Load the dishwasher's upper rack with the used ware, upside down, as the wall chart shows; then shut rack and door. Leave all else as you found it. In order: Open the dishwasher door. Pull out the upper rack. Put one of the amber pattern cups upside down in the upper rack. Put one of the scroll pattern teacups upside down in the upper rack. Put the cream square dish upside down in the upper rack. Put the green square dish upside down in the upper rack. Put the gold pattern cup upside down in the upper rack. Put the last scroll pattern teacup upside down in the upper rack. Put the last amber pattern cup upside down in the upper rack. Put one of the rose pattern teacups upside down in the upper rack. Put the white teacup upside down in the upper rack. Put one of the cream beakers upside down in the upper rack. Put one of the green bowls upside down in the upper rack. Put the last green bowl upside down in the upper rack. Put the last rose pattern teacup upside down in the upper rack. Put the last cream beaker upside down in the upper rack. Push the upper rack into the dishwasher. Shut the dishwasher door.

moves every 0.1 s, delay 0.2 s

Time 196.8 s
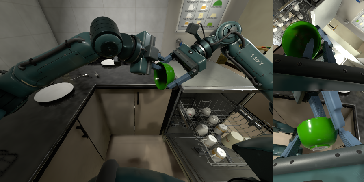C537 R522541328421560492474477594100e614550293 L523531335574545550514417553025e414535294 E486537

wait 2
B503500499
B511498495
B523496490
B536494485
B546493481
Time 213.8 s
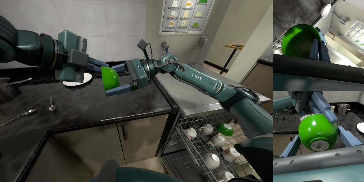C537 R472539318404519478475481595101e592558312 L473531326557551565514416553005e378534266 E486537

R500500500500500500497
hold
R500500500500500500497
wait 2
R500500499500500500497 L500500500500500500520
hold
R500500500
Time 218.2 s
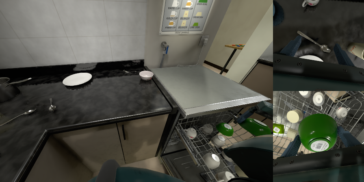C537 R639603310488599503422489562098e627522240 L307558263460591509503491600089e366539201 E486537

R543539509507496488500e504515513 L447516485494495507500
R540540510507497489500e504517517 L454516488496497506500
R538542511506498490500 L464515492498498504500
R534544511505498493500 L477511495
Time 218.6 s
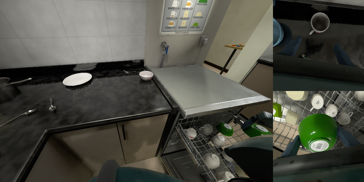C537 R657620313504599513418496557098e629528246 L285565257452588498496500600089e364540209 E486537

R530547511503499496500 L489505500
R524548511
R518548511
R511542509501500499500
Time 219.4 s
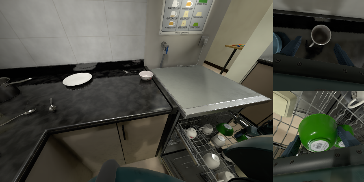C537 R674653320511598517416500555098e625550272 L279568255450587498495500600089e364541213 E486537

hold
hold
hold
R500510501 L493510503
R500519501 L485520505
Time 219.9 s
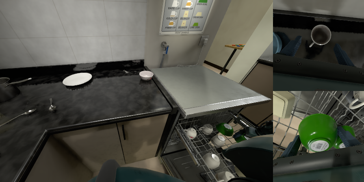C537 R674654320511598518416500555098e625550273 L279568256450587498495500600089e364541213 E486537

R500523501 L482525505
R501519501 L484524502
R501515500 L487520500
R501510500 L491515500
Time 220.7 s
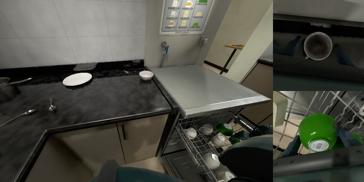C537 R674665320511598518417500555098e620563278 L270581257450587498495500600089e363543224 E486537

hold
L500500501500500500494
L500500501500500500494
L500500500500500500494
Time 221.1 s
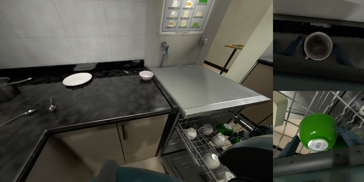C537 R674665320511598518417500555110e620563278 L270581257450587498495500600081e363543224 E486537

L500500500500500500494
L500500499500500500494
L500500500500500500494
L500500500500500500494
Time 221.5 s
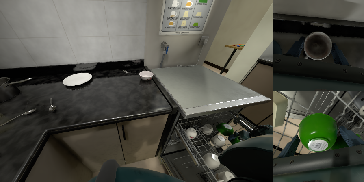C537 R674665320511598518417500555110e620563278 L270581257450587498495500600069e363543224 E486537

L500500501500500500494
hold
L500500500500500500494
R500498500 L500498500
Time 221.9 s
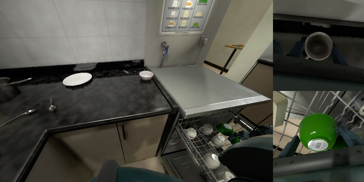C537 R674665320511598518417500555110e620563278 L270581257450587498495500600065e363544224 E486537

R499489498 L500490500
R498478496 L502480500
R497465493 L509470502500501500500
R494455491 L519466506501501499500
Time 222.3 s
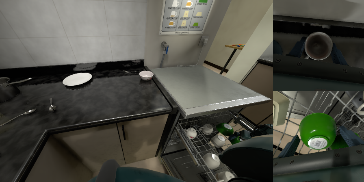C537 R674660320511598518417500555110e623556276 L270577257450587498495500600065e363542224 E486537

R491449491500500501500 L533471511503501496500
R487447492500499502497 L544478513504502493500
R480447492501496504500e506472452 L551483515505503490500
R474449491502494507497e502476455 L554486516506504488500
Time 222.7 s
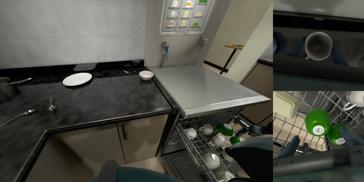C537 R670640316510598518416499555107e629539259 L283565261454589502498497600065e363541216 E486537

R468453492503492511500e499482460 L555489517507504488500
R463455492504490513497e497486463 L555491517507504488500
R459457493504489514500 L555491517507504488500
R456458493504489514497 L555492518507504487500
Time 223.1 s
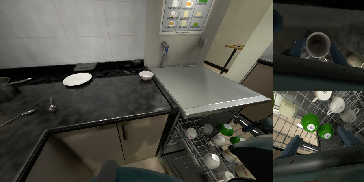C537 R657619313495597523412485545101e629530241 L306560268469594513502487599066e364539207 E486537

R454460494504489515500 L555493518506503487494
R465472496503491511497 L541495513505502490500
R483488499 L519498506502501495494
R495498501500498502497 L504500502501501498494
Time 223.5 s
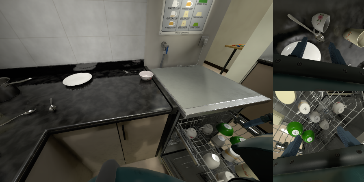C537 R640603310475593527411467531095e626526230 L327556275485596522504479598053e365539204 E486537

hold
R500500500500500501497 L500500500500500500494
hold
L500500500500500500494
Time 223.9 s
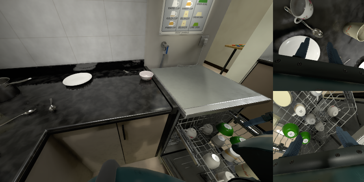C537 R639602310473593526411466529089e626526230 L328556275486596523504478597041e365539203 E486537

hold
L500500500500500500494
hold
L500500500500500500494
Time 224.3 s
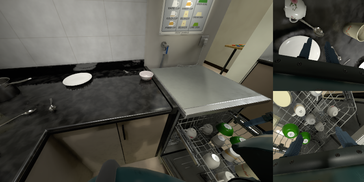C537 R639602310473593526411466529089e626526230 L328556275486596522504478597029e365539203 E486537

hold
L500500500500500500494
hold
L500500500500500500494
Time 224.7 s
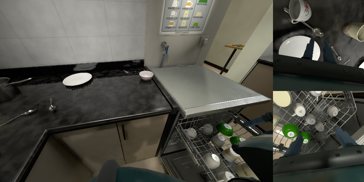C537 R639602310473593526411466529089e626526230 L328556275486596522504478597017e365539203 E486537

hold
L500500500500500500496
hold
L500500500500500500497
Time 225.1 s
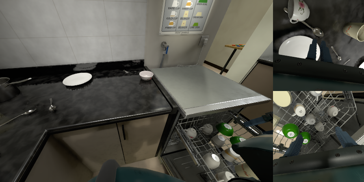C537 R639602310473593526411466529089e626526230 L328556275486596522504478597004e365539203 E486537

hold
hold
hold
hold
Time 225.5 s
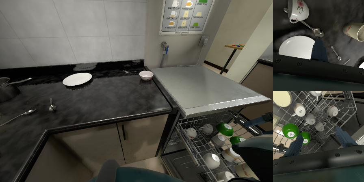C537 R639602310473593526411466529089e626526230 L328556275486596522504478597000e365539203 E486537

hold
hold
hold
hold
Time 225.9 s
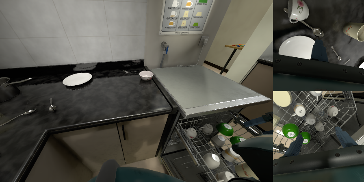C537 R639602310473593526411466529089e626526230 L328556275486596522504478597000e365539203 E486537

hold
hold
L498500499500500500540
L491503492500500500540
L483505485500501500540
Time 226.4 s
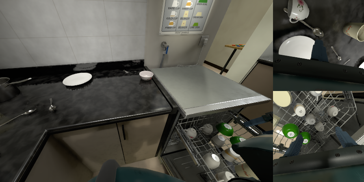C537 R639602310473593526411466529089e626526230 L328556275486596522504478597000e365539203 E486537

L480505482501506502540
L481503484501512503540
L485502487501516504540
L489501490502518505494
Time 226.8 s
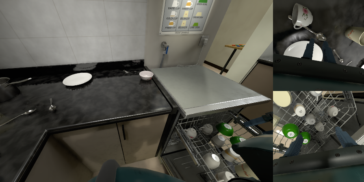C537 R639602310473593526411466529089e626526230 L321558269486596524511477597033e366538199 E486537

L490501492502518505494
L490500492502518505500
L490501492502518505494
L491500492502519505500
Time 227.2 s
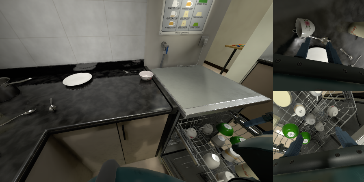C536 R639602310473593526411466529089e626526230 L316559265487594530537477590040e368537196 E486537

L491501493502519505494
L491501493502518505494
L491501492501518504500
L491501492502518504500
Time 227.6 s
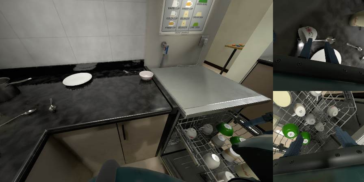C537 R639602310473593526411466529089e626526230 L312559262489592536562478576029e368537194 E486537

L491502492502518505500
L491502492502518505500
L491502492502519505500
L492503493502519505500
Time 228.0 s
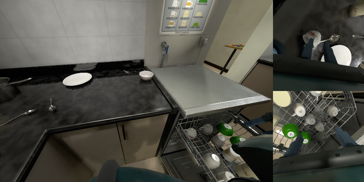C537 R639602310473593526411466529089e626526230 L308560258493591541581481556028e368537194 E486537

L492503492501518505500
L492504493501518505500
L492506494502519505500
L492507494502519505500
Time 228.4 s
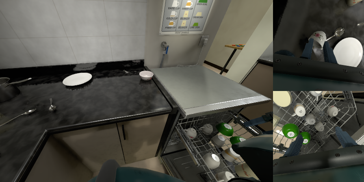C537 R639602310473593526411466529089e626526230 L305561255498589545594486532028e367538197 E486537

L493508495502518505500
L494509496502518505500
L495511497501518505500
L497512498501517505500
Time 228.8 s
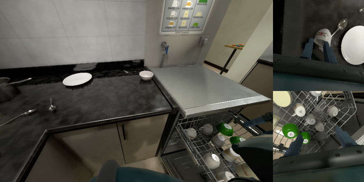C537 R639602310473593526411466529089e626526230 L301564253504588547600493504028e366538202 E486537

L498513501501514504500
L499513502501510503500
L500509502500506501500
hold
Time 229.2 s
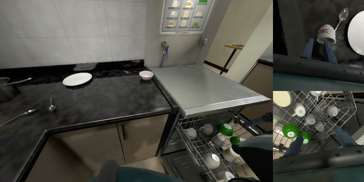C537 R639602310473593526411466529089e626526230 L300569252510588547598499481028e365539206 E486537

L500500500
hold
L500502501
L502509505497498501500
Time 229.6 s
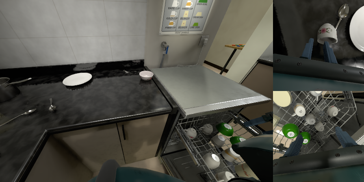C537 R639602310473593526411466529089e626526230 L300571253511588547598500478028e365539207 E486537

L503517510493497502500
L503522510492497502500
L502523510494498502500
L501521508496499501500
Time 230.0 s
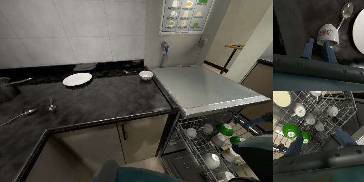C537 R639602310473593526411466529089e626526230 L301577256507591540598500481028e365539205 E486537

L501515505
L501508503
hold
hold
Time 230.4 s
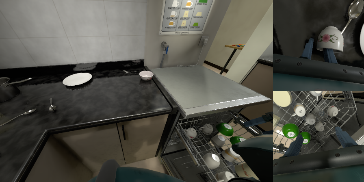C537 R639602310473593526411466529089e626526230 L302584258506593537598500482028e365540205 E486537

L500499500500500500494
hold
L500500500500500500494
L500500500500500500494
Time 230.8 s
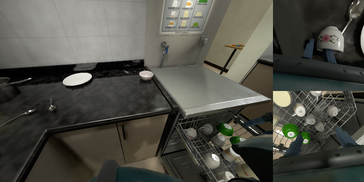C537 R639602310473593526411466529089e626526230 L302583258506593537598500482019e365540205 E486537

L500500500500500500494
L500500500500500500494
L500500500500500500496
L500500500500500500497
